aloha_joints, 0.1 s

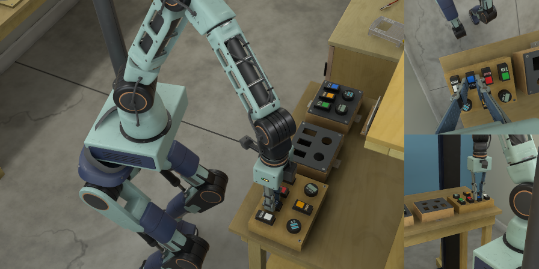R joints -13 24 -42 113 21 51 -28, 429 -164 65, 0 0 -100, 21 98 0, 21. Torso joints 268. Camera 549 -845 1165, -25 59 -77, 96 28 -9
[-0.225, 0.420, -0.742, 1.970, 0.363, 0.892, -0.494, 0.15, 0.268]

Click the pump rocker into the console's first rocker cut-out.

[-0.243, 0.385, -0.759, 1.949, 0.328, 0.937, -0.465, 0.00, 0.268]
